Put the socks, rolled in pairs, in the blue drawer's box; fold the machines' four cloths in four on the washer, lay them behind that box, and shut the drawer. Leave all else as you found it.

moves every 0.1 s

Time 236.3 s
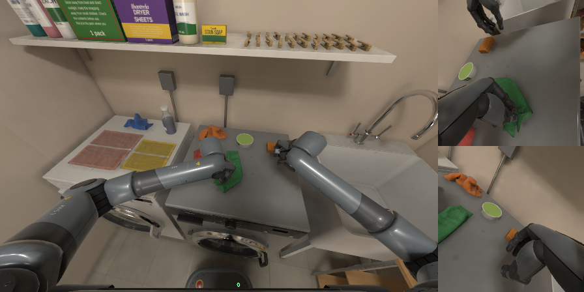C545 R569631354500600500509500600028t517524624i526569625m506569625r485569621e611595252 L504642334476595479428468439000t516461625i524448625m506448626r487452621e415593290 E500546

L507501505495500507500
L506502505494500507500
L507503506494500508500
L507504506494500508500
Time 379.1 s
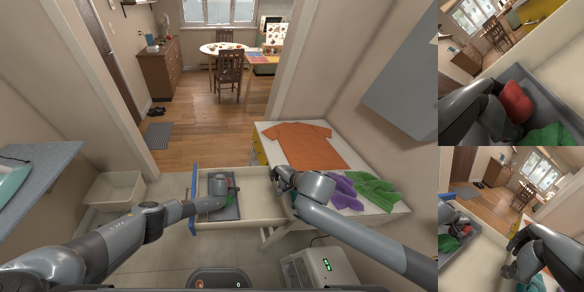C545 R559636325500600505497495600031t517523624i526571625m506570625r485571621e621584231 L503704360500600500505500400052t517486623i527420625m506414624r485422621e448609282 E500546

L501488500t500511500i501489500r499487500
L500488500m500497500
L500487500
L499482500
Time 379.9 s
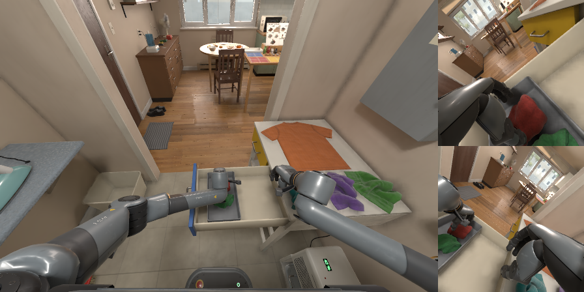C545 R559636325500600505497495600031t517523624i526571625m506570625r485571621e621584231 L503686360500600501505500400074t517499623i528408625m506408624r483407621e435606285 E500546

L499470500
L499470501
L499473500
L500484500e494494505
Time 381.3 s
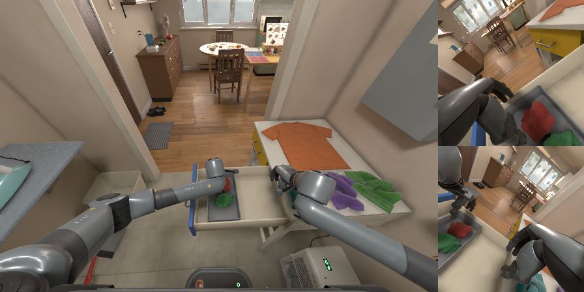C545 R559636325500600505497495600031t517523624i526571625m506570625r485571621e621584231 L498668360505600496507495400074t517499623i528408625m506408624r483407621e425603285 E500546

L471476498495496493500e475505483
L463469498496496493500e471505479
L454462499498497494500e468503475
L447455498500498495500e466501471
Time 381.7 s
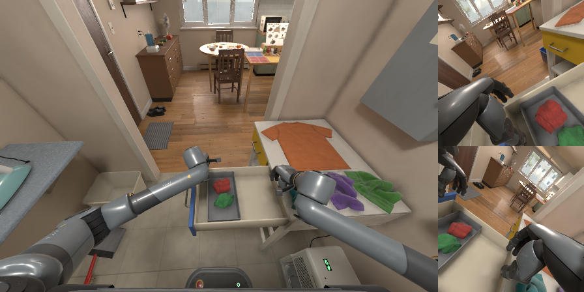C545 R559636325500600505497495600031t517523624i526571625m506570625r485571621e621584231 L481653359515598492512490401074t517499623i528408625m506408624r483407621e413605276 E500546

L441450495501499496500e466498469
L438446491503500499500e466495468
L440443486505501501500e468492467
L445443482506503504500e470489468
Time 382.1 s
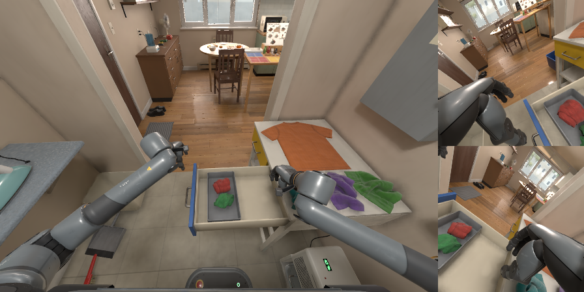C545 R560636325500600505497495600031t517523624i526571625m506570625r485571621e621584231 L455629354517599498511497401074t517499623i528408625m506408624r483407621e398603261 E500546

L452446479507504507500e473487471
L461451477506505508500e477486474
L470458477505505508500e481486478
L478466480504505508500e485488482
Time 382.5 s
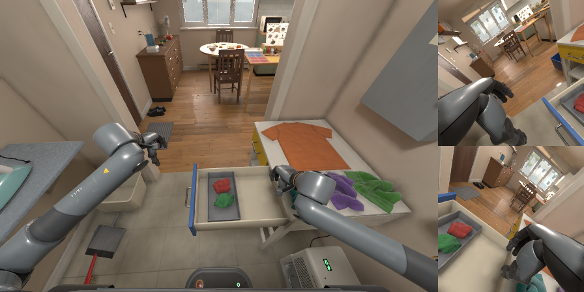C545 R559636325500600505497495600031t517523624i526571625m506570625r485571621e621583231 L438608345506600508503507400074t517499623i528408625m506408624r483407621e388597249 E500546

L485476484503504507500
L492485490502503505500
L497493496
hold
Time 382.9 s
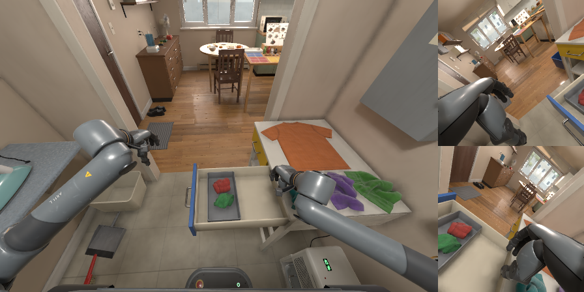C545 R559636325500600505497495600031t517523624i526571625m506570625r485571621e621584231 L435602341500599510499510401074t517499623i528408625m506408624r483407621e384594245 E500546

hold
hold
hold
hold
R501487506501501500500
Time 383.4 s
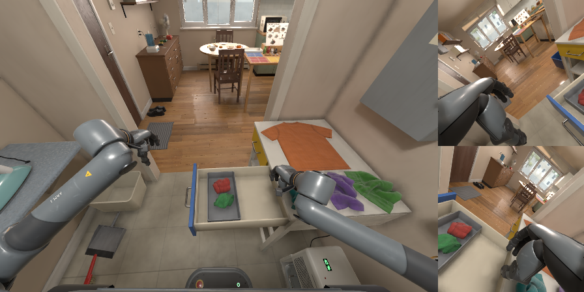C545 R560636325500600505498495600031t517523624i526571625m506570625r485571621e621584231 L435603341500600510499510400074t517499623i528408625m506408624r483407621e384594246 E500546

R503473513
R504468516501501500500m500501500
R503469515502501500500
R503468515
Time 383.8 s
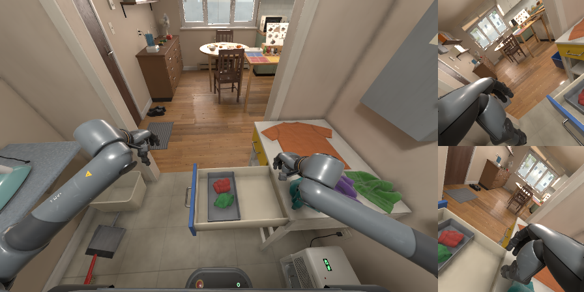C545 R561622332500600507499493600031t517523624i526571625m506571625r485571621e622580236 L435603341500600510499510400074t517499623i528408625m506408624r483407621e384594245 E500546

R504468515502501500500
R504469515502501500500
R503471514
R502482509501500500500
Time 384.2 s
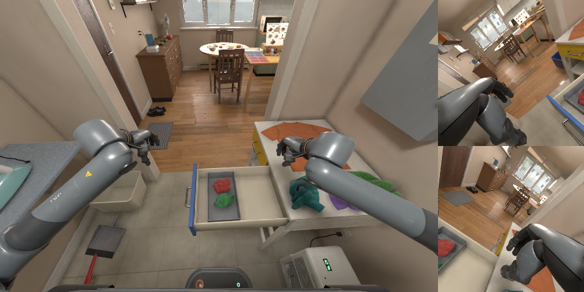C545 R563609338500600510500490600031t517523624i526571625m506571625r485571621e623576242 L435603341500600510499510400074t517499623i528408625m506408624r483407621e384594246 E500546

hold
hold
R500500499
hold
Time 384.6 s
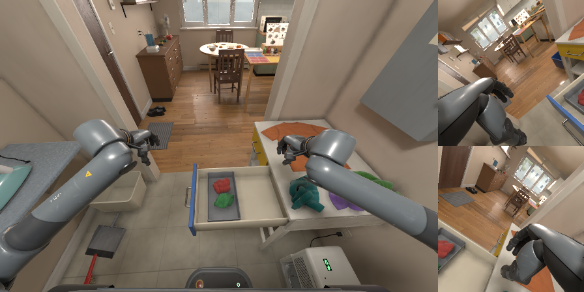C545 R563609339500599510500490599031t517523624i526571625m506571625r485571621e623576242 L435603341500600510499510400074t517499623i528408625m506408624r483407621e384594246 E500546

Le510514501
Le521527502
Le526530503
Re501496501 Le528527504
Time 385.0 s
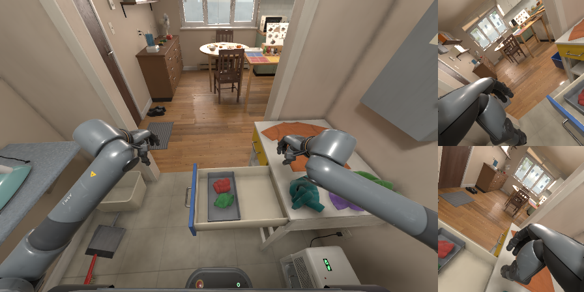C545 R563608339500599510500490599031t517523624i526571625m506571625r485571621e623576242 L435603341500600510499510400074t517499623i528408625m506408624r483407621e392603246 E500546

Le529525504
Le531523505
L500500500e531521505
Le522514504
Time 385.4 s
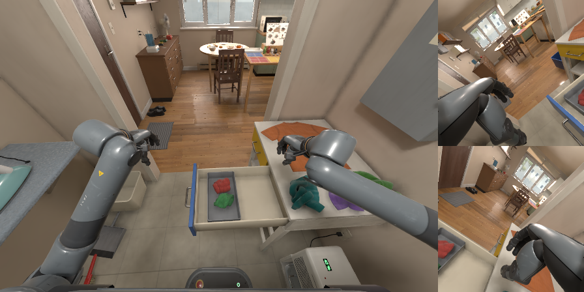C545 R563609339500599510500490599031t517523624i526571625m506571625r485571621e623575242 L435603341500600510499510400074t517499623i528408625m506408624r483407621e405614248 E500546

hold
hold
hold
B500500503
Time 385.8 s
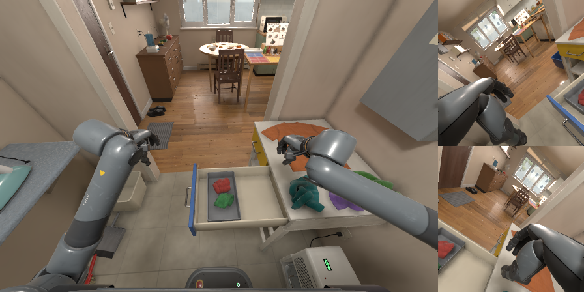C545 R563608339500599510500490599031t517523624i526571625m506571625r485571621e623575242 L435603341500600510500510400074t517499623i528408625m506408624r483407621e407615249 E500546

B500500511
B500500523
R499500500 B500500535
L498500499 B500500544
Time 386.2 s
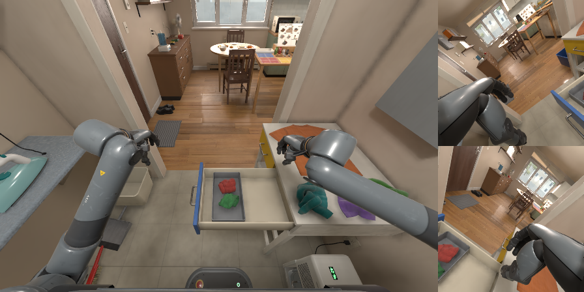C545 R562609339500599510500490599031t517523624i526571625m506571625r485571621e624575240 L434603341500600510499510400074t517499623i528408625m506408624r483407621e407615250 E500546

R498499501 B500500552
B500500559
R499500500 L499500500 B500500565
B500500570
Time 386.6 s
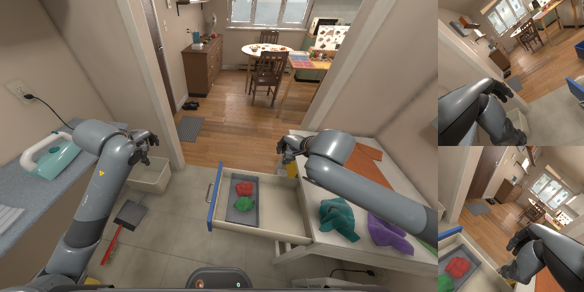C545 R562609339500599510500490599031t517523624i526571625m506571625r485571621e624575239 L434602341500600510499510400074t517499623i528408625m506408624r483407621e408615251 E500546

B500500575
B500500578
B500500580
L500500499 B500500580
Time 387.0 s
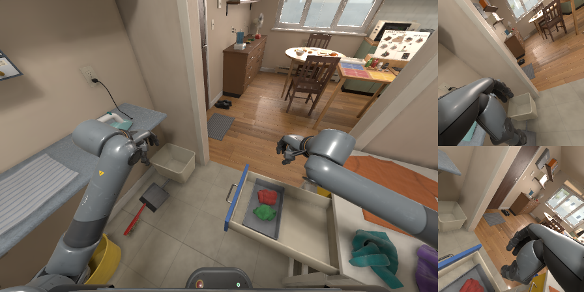C545 R562609339500599510500490599031t517523624i526571625m506571625r485571621e623575243 L434603341500600510499510400074t517499623i528408625m506408624r483407621e407615248 E500546

B500500578
B500500575
B500500571
B500500565
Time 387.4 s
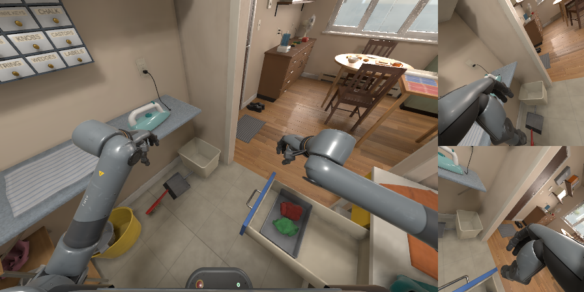C545 R562608339500600510500490600031t517523624i526571625m506571625r485571621e624575240 L434603341500600510499510400074t517499623i528408625m506408624r483407621e408615251 E500546

B500500558
B500500550
R501500499 L501499500 B500500541
B500500532
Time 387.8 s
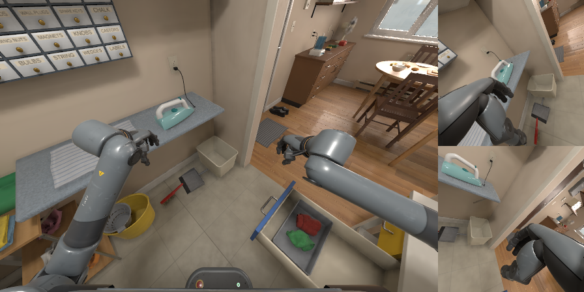C545 R562608339500600510500490599031t517523624i526571625m506571625r485571621e624575241 L434602341500600510499510400074t517499623i528408625m506408624r483407621e408615249 E500546

L501500500 B500500522
R501500500 L501500500 B500500511
R502500500 L502500501 B498500502
B492500499
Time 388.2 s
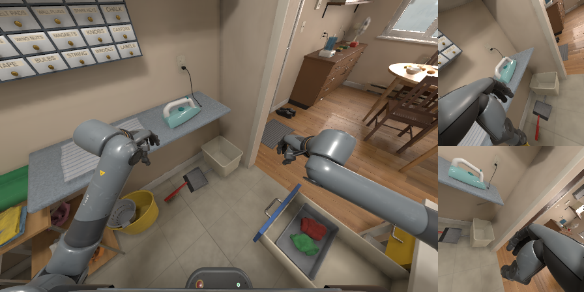C546 R563609339500600510500490600031t517523624i526571625m506571625r485571621e623575242 L435603341500600510499510400074t517499623i528408625m506408624r483407621e407615249 E500546

B484500499
B476500500
B468500500
B460500500
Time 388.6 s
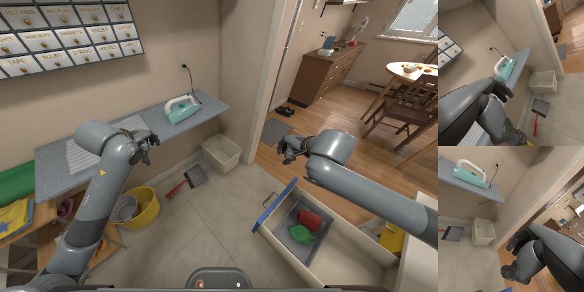C545 R563609339500600510500490600031t517523624i526571625m506571625r485571621e623575244 L435603341500600510499510400074t517499623i528408625m506408624r483407621e407615251 E500546

B453500500
L500499498 B448500500
B443500500
B438500499
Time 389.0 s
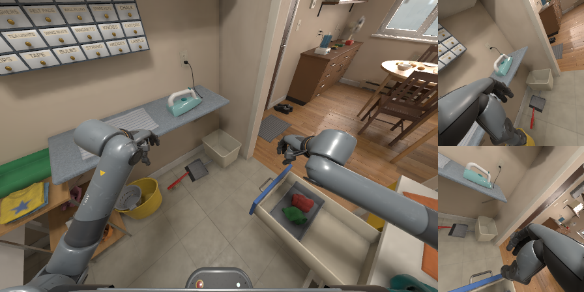C545 R563609339500600510500490600031t517523624i526571625m506571625r485571621e623575245 L435603341500600510499510400074t517499623i528408625m506408624r483407621e407615252 E500546

B434500499
R500499498 B432500500
B431500500
B430500500
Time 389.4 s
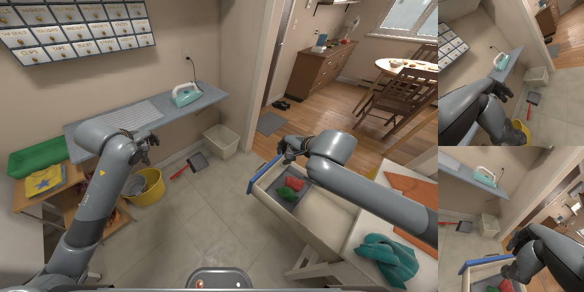C545 R563608339500599510500490599031t517523624i526571625m506571625r485571621e623575246 L435603341500600510499510400074t517499623i528408625m506408624r483407621e407615253 E500546

B431500499
B433500500
B435500500
B439500500
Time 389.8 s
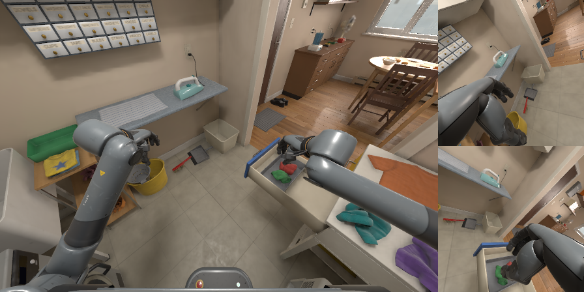C545 R563608339500599510500490599031t517523624i526571625m506571625r485571621e623575246 L435602341500600510499510400074t517499623i528408625m506408624r483407621e407615252 E500546

B444500499
B449500500
B455500500
B462500500
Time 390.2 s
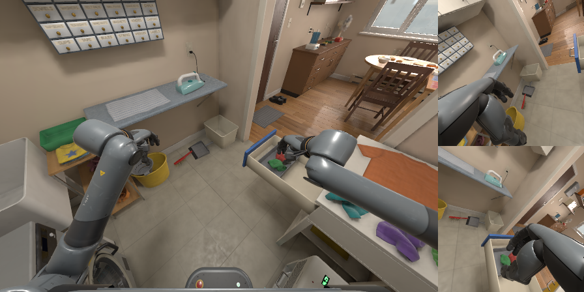C545 R563608339500599510500490599031t517523624i526571625m506571625r485571621e623575245 L435602341500599510499510401074t517499623i528408625m506408624r483407621e407615251 E500546

B470500500
B478500500
B486500500
B494500500
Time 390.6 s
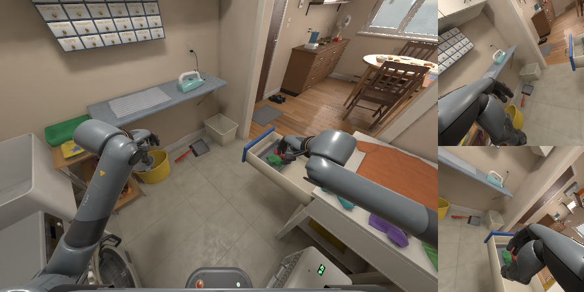C545 R563608339500599510500490599031t517523624i526571625m506571625r485571621e623575243 L435602341500599510499510401074t517499623i528408625m506408624r483407621e407615250 E500546

B499500501
B500500504
B500500508
B500500512
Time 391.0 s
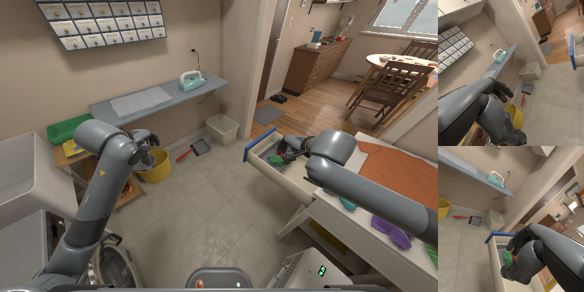C545 R563609338500600510500490600031t517523624i526571625m506571625r485571621e623575242 L435603341500600510499510400074t517499623i528408625m506408624r483407621e407615248 E500546

B500500514
B500500515
B500500516
B500500516
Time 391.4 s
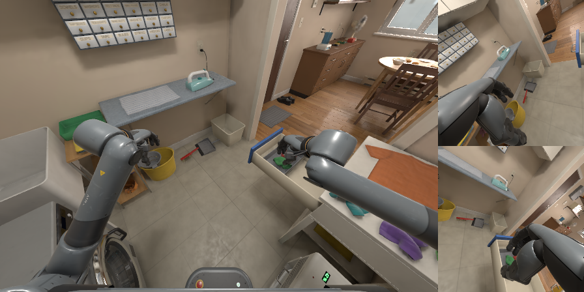C545 R563608339500599510500490599031t517523624i526571625m506571625r485571621e624575241 L435603341500600510499510400074t517499623i528408625m506408624r483407621e407615249 E500546

B500500516
B500500515
B500500513
B500500511
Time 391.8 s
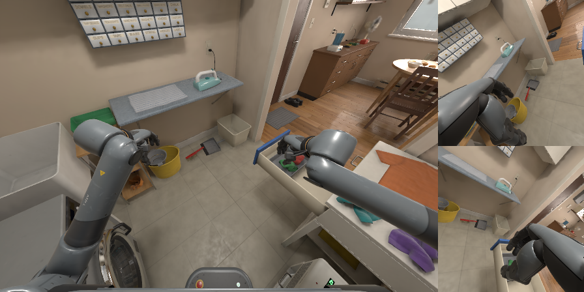C545 R563608339500599510500490599031t517523624i526571625m506571625r485571621e624575242 L435603341500600510499510400074t517499623i528408625m506408624r483407621e407615249 E500546

B500500508
B500500505
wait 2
B500500500
B500500501
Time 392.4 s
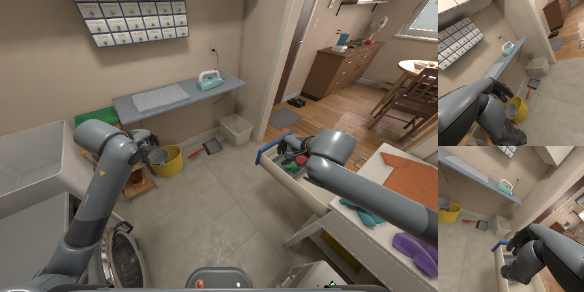C545 R563608339500599510500490599031t517523624i526571625m506571625r485571621e623575242 L435603341500600510499510400074t517499623i528408625m506408624r483407621e407615249 E500546

B500500502
B500500503
B500500504
B500500504
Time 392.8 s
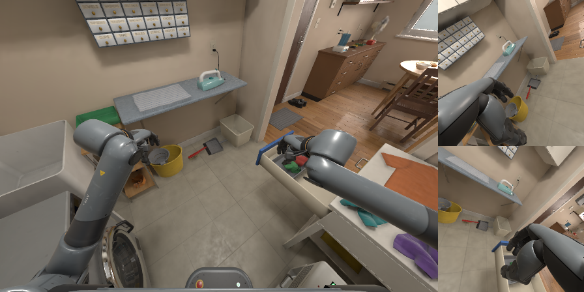C545 R563608339500599510500490599031t517523624i526571625m506571625r485571621e623575242 L435603341500600510499510400074t517499623i528408625m506408624r483407621e407615249 E500546

B500500505
B500500505
B500500506
B500500506
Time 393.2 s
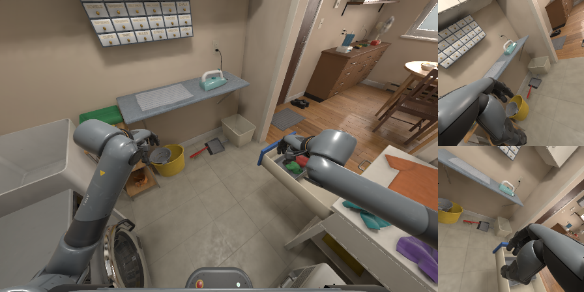C545 R563608339500599510500490599031t517523624i526571625m506571625r485571621e623575242 L435603341500600510499510400074t517499623i528408625m506408624r483407621e407615249 E500546

B500500506
B500500507
B500500507
B500500508
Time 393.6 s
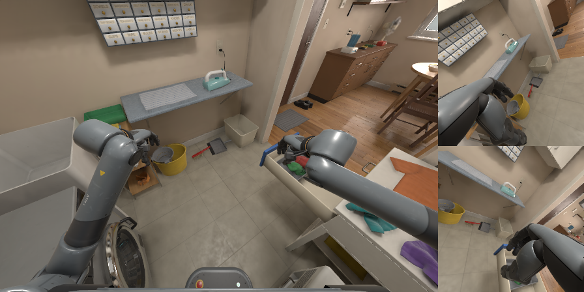C545 R563608339500599510500490599031t517523624i526571625m506571625r485571621e623575242 L435603341500600510499510400074t517499623i528408625m506408624r483407621e407615249 E500546

B500500508
B500500508
B500500508
B500500511
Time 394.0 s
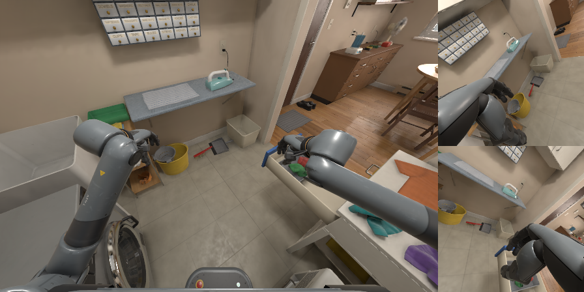C545 R563608339500599510500490599031t517523624i526571625m506571625r485571621e624575242 L435603341500600510499510400074t517499623i528408625m506408624r483407621e407615249 E500546

B499500514
B499500516
B498500519
B498500522
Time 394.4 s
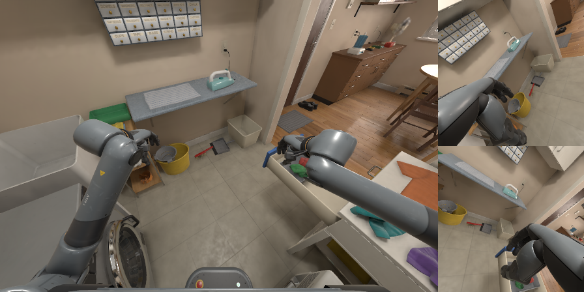C545 R563608339500599510500490599031t517523624i526571625m506571625r485571621e624575242 L435603341500600510499510400074t517499623i528408625m506408624r483407621e407615249 E500546

R500500500 B498500525
B498500529
L500500500 B497500531
B497500534
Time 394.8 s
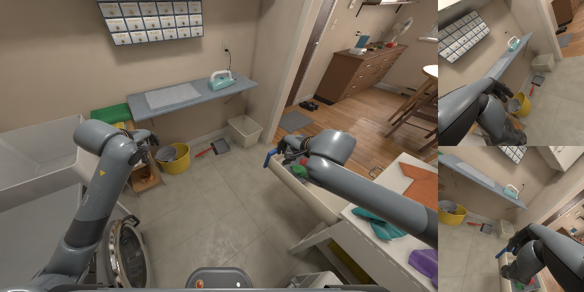C545 R563608339500599510500490599031t517523624i526571625m506571625r485571621e624575242 L435603341500600510499510400074t517499623i528408625m506408624r483407621e407615249 E500546

B496500537
B496500540
B495500543
B495500546
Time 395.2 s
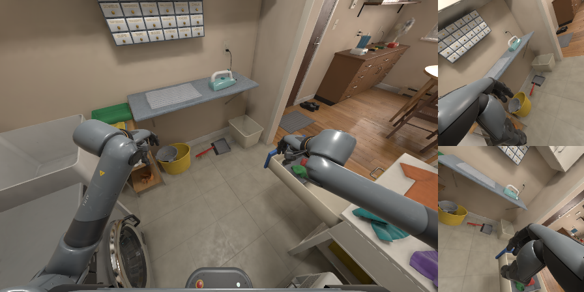C545 R563608339500599510500490599031t517523624i526571625m506571625r485571621e624575242 L435603341500600510499510400074t517499623i528408625m506408624r483407621e407615249 E500546

R500500500 B495500548
R500500500 B494500551
B494500552
L500499499 B494500554
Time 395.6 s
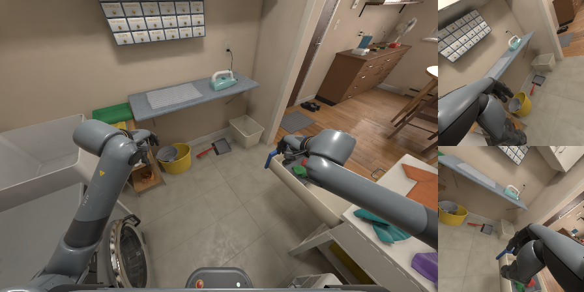C545 R562608339500599510500490599031t517523624i526571625m506571625r485571621e624575243 L435603341500600510499510400074t517499623i528408625m506408624r483407621e407615249 E500546

B493500556
B492500556
B491500557
L501500500 B491500558
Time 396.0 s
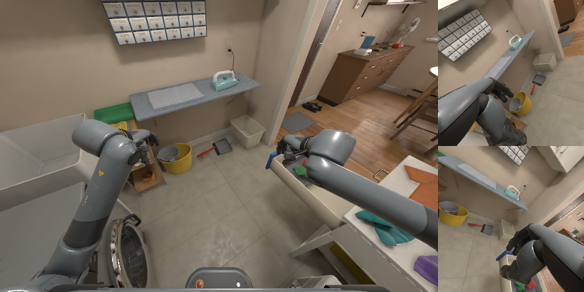C545 R562608339500599510500490599031t517523624i526571625m506571625r485571621e624575243 L434602341500600510499510400074t517499623i528408625m506408624r483407621e407615248 E500546

B491500559
B490500559
B489500559
B489500559
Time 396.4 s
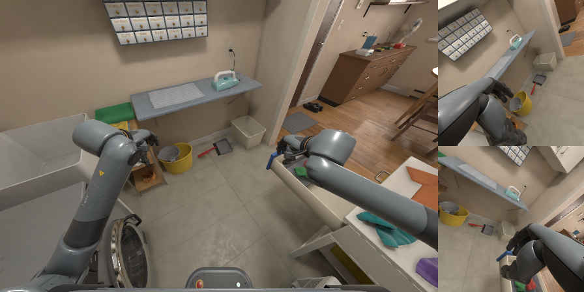C545 R562608339500599510500490599031t517523624i526571625m506571625r485571621e624575242 L434603341500600510499510400074t517499623i528408625m506408624r483407621e407615248 E500546

B489500560
hold
hold
B488500563
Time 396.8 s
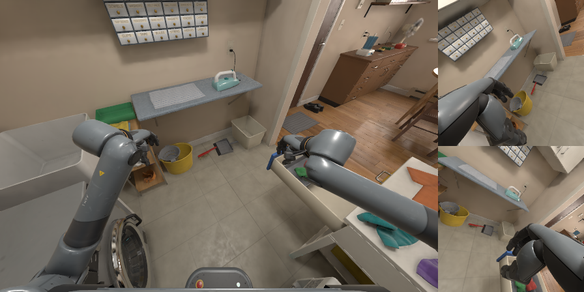C545 R562608339500599510500490599031t517523624i526571625m506571625r485571621e624575242 L434603341500600510499510400074t517499623i528408625m506408624r483407621e407615248 E500546

R500500500 B488500570
B488500581
L500500500 B486500593
R500501502 L499501501 B484500606
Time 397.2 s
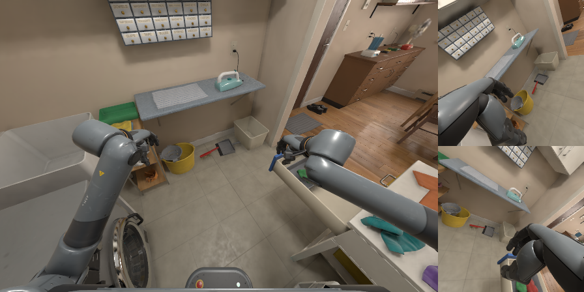C545 R562608339500599510500490599031t517523624i526571625m506571625r485571621e623575243 L434602341500600510499510400074t517499623i528408625m506408624r483407621e407615249 E500546

L499500500500499500500 B481501621
R500500501 B477501638
R499500500 L500500500 B473501656
R499500500 L499500500 B468502675
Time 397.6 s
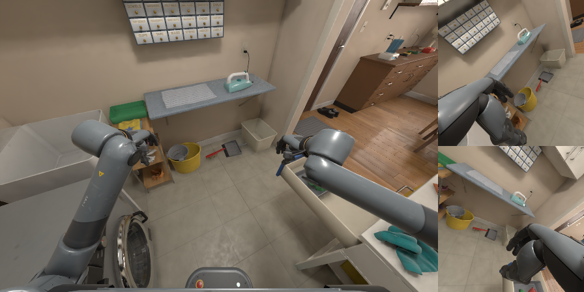C545 R562608339500599510500490599031t517523624i526571625m506571625r485571621e623576244 L434602341500599510500510401074t517499623i528408625m506408624r483407621e407615249 E500546

R499500501 B462502694
R501500500 L501500501 B497500493
hold
hold
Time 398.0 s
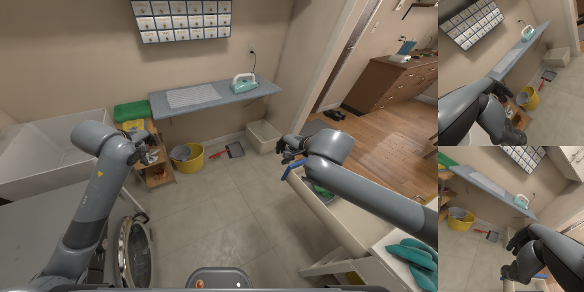C546 R562609338501600509500491600031t517523624i526571625m506571625r485571621e626576240 L434604340501600509501509400074t517499623i528408625m506408624r483407621e410615245 E500546

hold
hold
R494500504
hold
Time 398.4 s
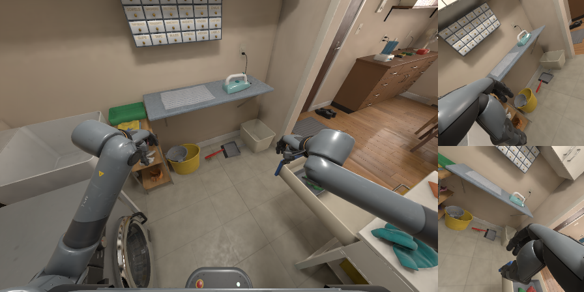C545 R562608340500599511500489599031t517523624i526571625m506571625r485571621e624576245 L434602341500599511500511401074t517499623i528408625m506408624r483407621e408615250 E500546

hold
hold
hold
B500500500
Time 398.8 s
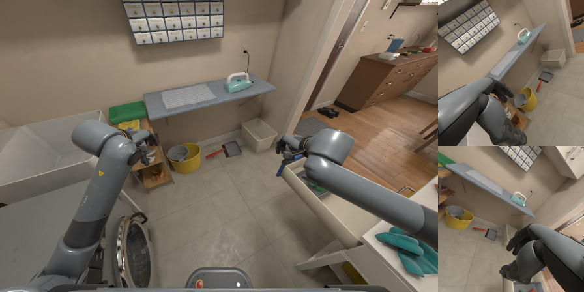C545 R562608339500599510500490599031t517523624i526571625m506571625r485571621e623576244 L434602341500599510500510401074t517499623i528408625m506408624r483407621e407615249 E500546

hold
hold
R501501501 L501500500
R499500500 L499499498
